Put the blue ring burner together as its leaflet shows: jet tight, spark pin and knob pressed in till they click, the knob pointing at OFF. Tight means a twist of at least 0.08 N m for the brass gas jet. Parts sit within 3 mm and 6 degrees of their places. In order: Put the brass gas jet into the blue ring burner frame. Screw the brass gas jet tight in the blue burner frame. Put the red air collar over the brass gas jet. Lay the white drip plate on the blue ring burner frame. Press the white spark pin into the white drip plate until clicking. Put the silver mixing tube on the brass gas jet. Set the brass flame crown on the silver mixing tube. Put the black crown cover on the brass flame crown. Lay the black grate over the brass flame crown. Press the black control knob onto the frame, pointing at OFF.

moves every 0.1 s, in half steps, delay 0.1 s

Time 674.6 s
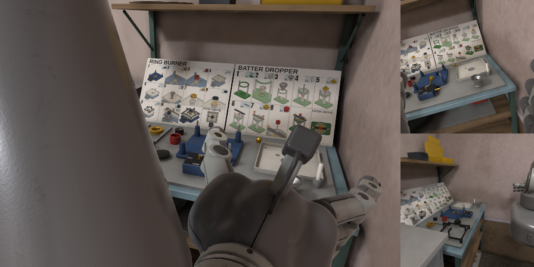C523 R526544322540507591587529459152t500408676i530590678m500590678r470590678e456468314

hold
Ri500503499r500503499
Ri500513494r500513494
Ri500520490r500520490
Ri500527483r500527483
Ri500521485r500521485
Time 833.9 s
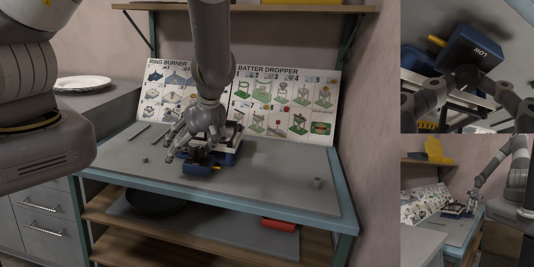C523 R501592435490592539403500475027t500473675i530596676m500524678r470594676e489454346

R500512500
R500514500
R500514500
R500514500
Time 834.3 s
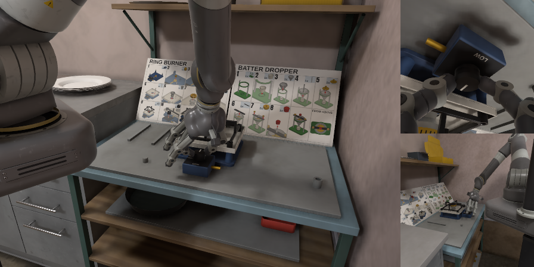C523 R501595435490592539403500475027t500474675i530596676m500524678r470594676e491456347

R500516500
R500520500
R500522500
R500522500
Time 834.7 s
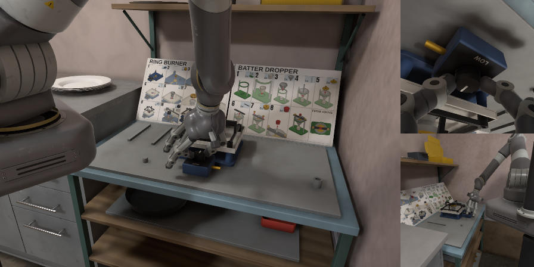C523 R501595435490591539403500475027t500474675i530596676m500525677r470594676e491456347

hold
R500514500e505502512
R500506500e500498508
R499498502e498496501
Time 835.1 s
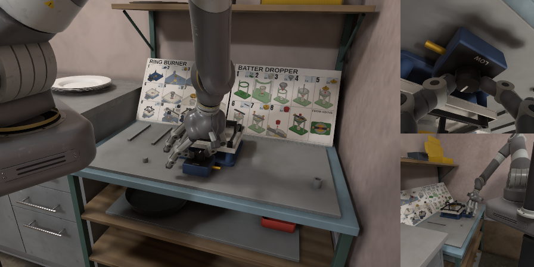C523 R501595435490592539403500475027t500474675i530596676m500525677r470594676e491456348

R500492500e494494498
R500492500e496494499
Re496496499
hold
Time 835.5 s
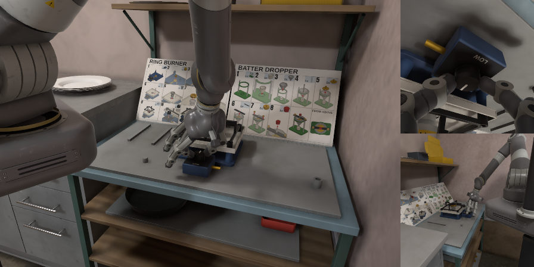C523 R501595435490592539403499475027t500474675i530596676m500524678r470594676e490455347

hold
R499498502t500518493i500499500m500472488
R500502500t500506498m500490497
Rt500499500i500501500m500501500
Rt500498500i500501500m500502500
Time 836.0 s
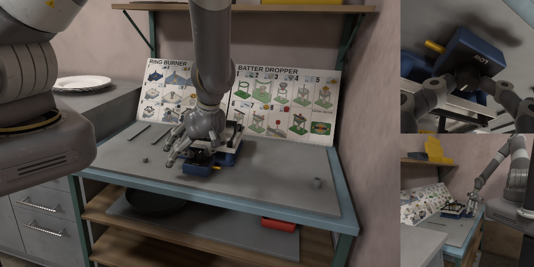C523 R501595435490592539403500475031t500472676i530596676m500527678r470594676e490455347

Rt500497500m500502500
R500498500t500496500m500503500
R500486500t500488500i500514492m500512500r500515492
R500470500t500487500i500517490m500513500r500520489
R498448499500502500500t500490500i500516490m500509500r500520488
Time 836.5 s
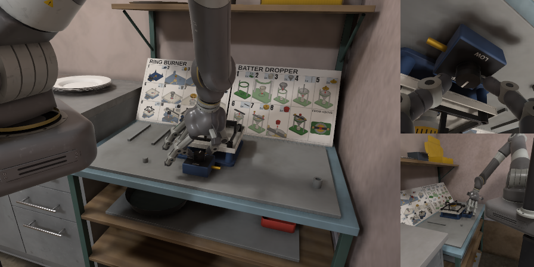C523 R501590435490592539403500476055t500461676i530609669m500539678r470610668e488453346

R498428499499506498500i500515489r500515489
R498422499492514493500i500512491r500511492e429436508
R496422501484522489500i500509493r500507494e414428528
R495424503483528487500r500504497e403428538
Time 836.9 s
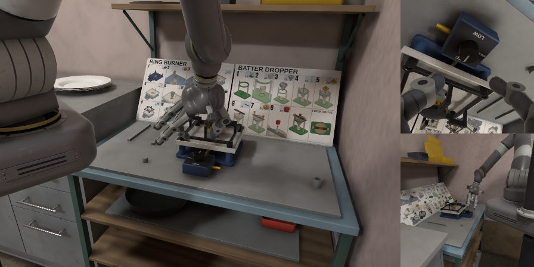C523 R501573435501595532401505488059t500458676i530623658m500540678r470623658e473440347

R496424499483530487500r500502498
R494424498484528485500i500501499
R496428501486526485500
R498446501491520489500r500504496
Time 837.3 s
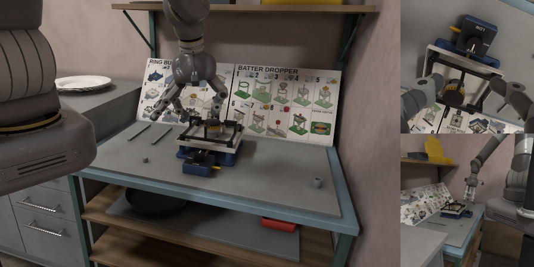C523 R500557434517597520402516508059t500458676i530624657m500540678r470621661e447427359

R498466499493512494500r500505496
R501486498497506497500
Rr500503497
hold
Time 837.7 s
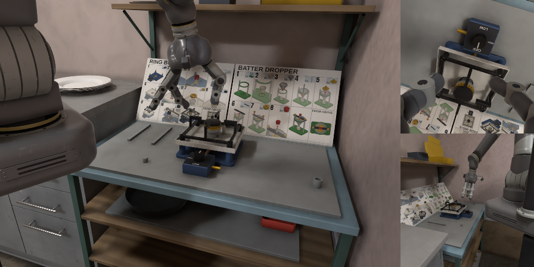C523 R500554434520596517402518512059t500458676i530625657m500540678r470625657e438424363

hold
hold
hold
hold
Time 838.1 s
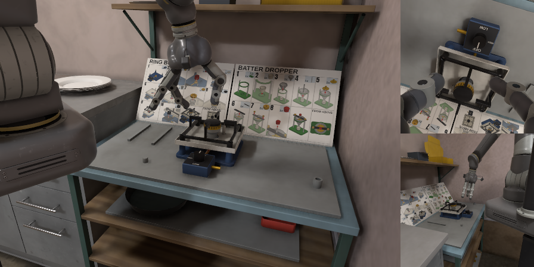C523 R500554434520596517402518512059t500458676i530625657m500540678r470625656e439424363

hold
hold
hold
hold
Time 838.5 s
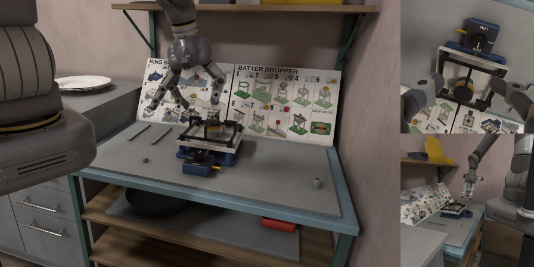C523 R500554434520596517402518512059t500458676i530625657m500540678r470625656e439424363

done
